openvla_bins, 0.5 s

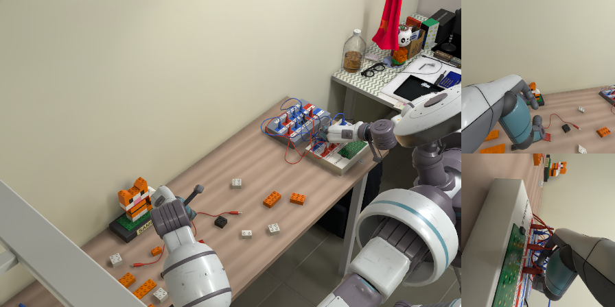R 374 -89 2278, -20 -23 95, -98 5 -19, 0, tips 24 44 133, 27 69 137, 9 56 79. L -133 156 1718, 39 30 87, 74 45 -49, 6, tips 24 -39 133, 26 -77 135, 9 -54 93. Camera 1560, -1 -73 -68

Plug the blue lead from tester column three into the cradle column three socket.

126 124 129 121 130 127 0 128 128 128 128 128 128 128 128 128 128 128 128 128 128 128 13 128 128 128 128 128 128 128 128 128
